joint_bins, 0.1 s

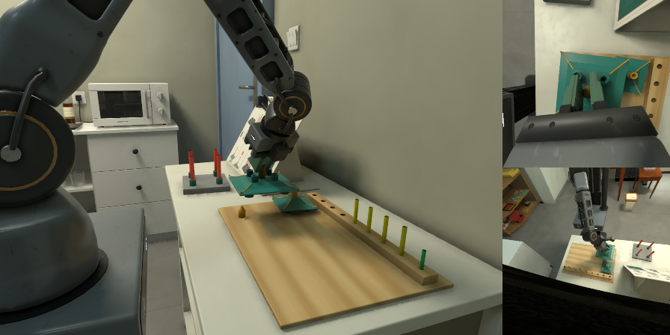R joints -20 27 111 51 49 61, 435 258 142, -13 58 -81, 97 22 1, 15. Torso joints 451. Base. Camera 211 -394 320, 29 92 -27, 96 -30 0

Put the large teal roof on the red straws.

117 127 124 128 125 139 0 128 128 128 128
